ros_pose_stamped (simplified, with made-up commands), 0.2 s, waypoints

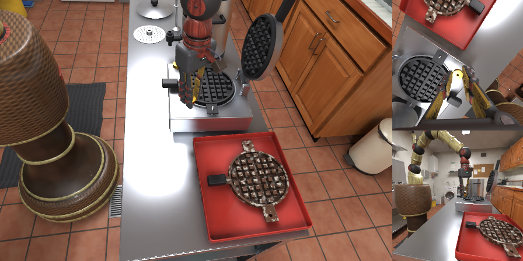R 571 -396 954, 0 0 -100, -94 -33 0, 26. Camera 361 -826 1445, 29 51 -81, 92 -39 8
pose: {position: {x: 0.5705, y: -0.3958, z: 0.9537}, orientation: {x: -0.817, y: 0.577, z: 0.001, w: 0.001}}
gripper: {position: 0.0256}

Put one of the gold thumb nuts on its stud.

pose: {position: {x: 0.6120, y: -0.4109, z: 0.9519}, orientation: {x: -0.883, y: 0.469, z: -0.002, w: 0.005}}
gripper: {position: 0.0173}
